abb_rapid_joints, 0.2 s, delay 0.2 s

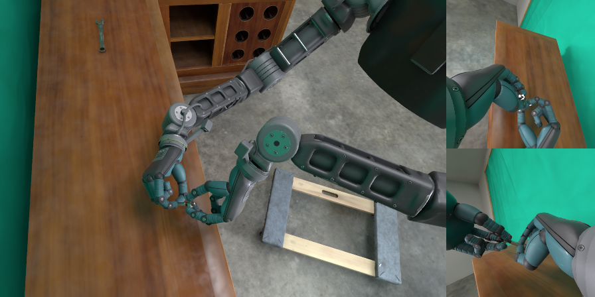R joints 38 13 -14 67 -85 39 153, 735 -96 1055, 26 87 -42, 82 3 58, 0, tips 18 35 106, 20 50 107, 6 45 63, -10 43 56. L joints 92 6 -95 70 -125 70 -11, 704 -79 1082, 57 -60 -56, -31 -79 53, 8, tips 15 -34 124, 24 -58 125, 6 -57 125, -10 -40 66. Torso joints 380. Base. Camera 827 66 1629, -40 -33 -85, -78 62 13
T_ROB_R: MoveAbsJ [37.9,12.7,-13.8,67.0,-85.0,39.3,152.9], vmax, fine, tool0;
T_ROB_R: g_MoveTo 0.0;
T_ROB_R: Set_thumb [17.9,35.0,105.8];
T_ROB_R: Set_index [19.6,50.2,106.8];
T_ROB_R: Set_middle [6.5,44.6,62.6];
T_ROB_R: Set_ring [-10.0,43.1,56.1];
T_ROB_L: MoveAbsJ [91.5,6.4,-94.9,70.4,-124.8,70.2,-10.6], vmax, fine, tool0;
T_ROB_L: g_MoveTo 8.4;
T_ROB_L: Set_thumb [14.9,-34.4,123.8];
T_ROB_L: Set_index [23.9,-58.3,125.3];
T_ROB_L: Set_middle [6.5,-57.4,124.7];
T_ROB_L: Set_ring [-9.9,-40.4,65.7];
Set_torso [379.8];
Set_base [0.0,0.0,0.0];

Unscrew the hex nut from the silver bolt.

T_ROB_R: Set_thumb [21.4,54.1,95.7];
T_ROB_R: Set_index [24.4,30.6,88.2];
T_ROB_R: Set_middle [6.4,44.1,62.8];
T_ROB_L: MoveAbsJ [89.4,4.1,-87.5,61.9,-114.2,74.2,-6.4], vmax, fine, tool0;
T_ROB_L: g_MoveTo 0.0;
T_ROB_L: Set_thumb [16.8,-46.2,120.0];
T_ROB_L: Set_index [22.4,-50.1,122.8];
T_ROB_L: Set_middle [5.5,-52.3,122.7];
T_ROB_L: Set_ring [-9.9,-40.4,61.3];
Set_base [-0.1,0.0,0.0];
